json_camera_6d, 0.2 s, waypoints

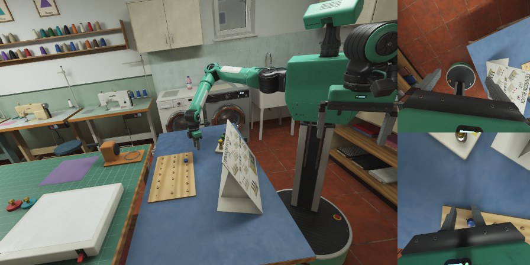R -12 90 1210, 13 89 44, 42 35 -84, 36. L 370 8 469, 13 89 44, -86 -12 50, 110. Base. Camera 1511, -12 -89 -44
{"right": {"position": [-0.012, 0.090, 1.210], "rotation": [0.898, -0.291, 0.330, 0.421, 0.350, -0.837], "gripper": 0.036}, "left": {"position": [0.370, 0.008, 0.469], "rotation": [-0.499, 0.438, -0.748, -0.857, -0.123, 0.500], "gripper": 0.110}, "base": [0.000, 0.000, 0.000]}

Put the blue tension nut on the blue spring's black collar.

{"right": {"position": [-0.053, 0.119, 1.195], "rotation": [0.587, -0.425, 0.689, 0.800, 0.172, -0.575], "gripper": 0.036}, "left": {"position": [0.370, 0.008, 0.468], "rotation": [-0.499, 0.439, -0.747, -0.857, -0.124, 0.500], "gripper": 0.110}, "base": [0.000, 0.000, 0.000]}
